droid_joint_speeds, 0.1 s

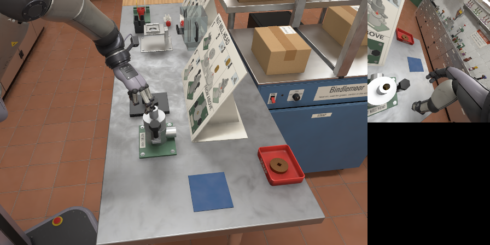R joints 149 24 28 120 106 78 -36, 425 -195 1011, 0 0 -100, 12 -99 0, 60, tips 13 3 104, 20 75 105, 5 75 105, -8 34 55. Torso joints 780. Base. Camera 171 -750 1491, 43 60 -68, 81 -59 -1

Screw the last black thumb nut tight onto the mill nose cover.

[0.31, 0.18, 0.04, 0.47, -0.28, -0.13, -0.26, 0.26, 0.000, 0.000, 0.000, 0.000, 0.000, 0.000, 0.000, 0.000, 0.000, 0.000, 0.000, 0.000, 0.000, 0.000, 0.000, 0.00]
